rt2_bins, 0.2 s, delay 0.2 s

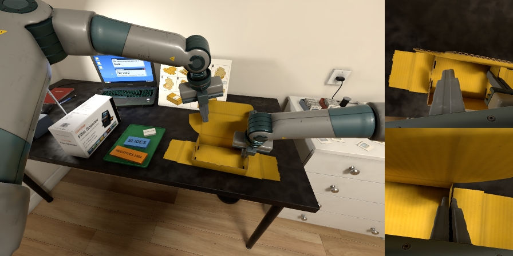R 639 -107 18, 40 -2 -92, -5 -100 0, 2. L 631 74 192, 28 -10 -96, 28 -94 18, 0. Base. Head 12 40. Camera 134 18 560, 75 16 -64, 21 -98 0

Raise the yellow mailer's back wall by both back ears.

0 128 128 128 128 128 128 255 159 127 122 126 129 129 255 128 128 128 128 128
